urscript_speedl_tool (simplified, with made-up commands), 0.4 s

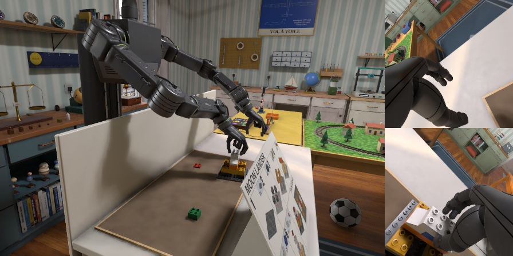R 198 366 958, 0 100 0, 95 0 -31, 36, tips 12 13 104, 20 61 105, 5 62 105, -9 36 48, -18 35 43. L 317 331 1128, 0 100 0, -96 0 28, 56, tips 13 -5 104, 20 -73 105, 5 -73 105, -9 -33 56, -18 -32 50. Base. Camera 481, 1 27 96, 100 -3 0

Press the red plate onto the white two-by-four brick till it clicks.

right: speedl(in_tool([0.001, -0.034, -0.126, 0.00, 0.00, -0.33]), a=5)
right: rq_move(76)
right: set_thumb([0.000, -0.008, 0.003])
right: set_index([0.000, 0.017, 0.002])
right: set_middle([0.000, 0.015, 0.003])
right: set_ring([0.000, -0.001, 0.009])
right: set_little([0.000, 0.000, 0.005])
left: speedl(in_tool([0.000, 0.000, 0.000, 0.00, 0.00, 0.00]), a=5)
left: rq_move(79)
left: set_thumb([0.000, 0.000, 0.000])
left: set_index([0.000, 0.000, 0.000])
left: set_middle([0.000, 0.000, 0.000])
left: set_ring([0.000, 0.000, 0.000])
left: set_little([0.000, 0.000, 0.000])
set_base([0.000, 0.000, 0.000])
